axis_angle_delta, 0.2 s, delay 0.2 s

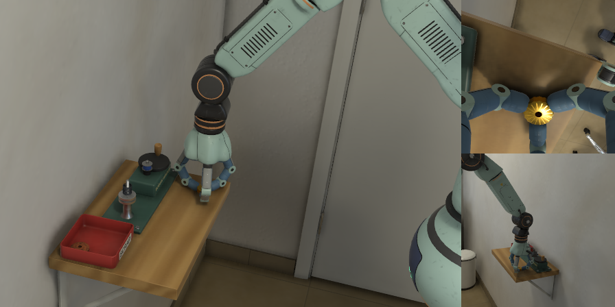R 487 76 1, 0 0 -100, -99 14 0, 22, tips 0 -18 131, 17 9 131, -17 9 131. Camera 141 1182 780, 22 -83 -51, -95 -31 9

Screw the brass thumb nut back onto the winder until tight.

position: 0.0 0.0 3.2; rotation: -0.01 0.03 1.00 1.0; gripper: 0.7; thumb: 0.0 0.7 -0.4; index: -1.1 -0.6 -0.7; middle: 1.1 -0.6 -0.7
